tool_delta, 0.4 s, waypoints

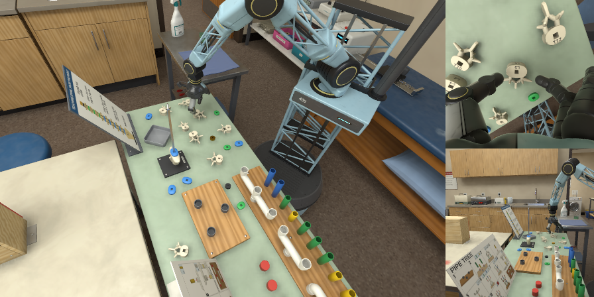R -78 869 991, 2 100 7, 29 -7 96, 63, tips 0 -44 169, 30 125 157, 0 42 172, -30 124 157. Base. Camera 934, 6 78 62, 100 -8 0

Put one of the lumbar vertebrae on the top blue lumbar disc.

R499494547500500502499t500501498m500499499r500500500
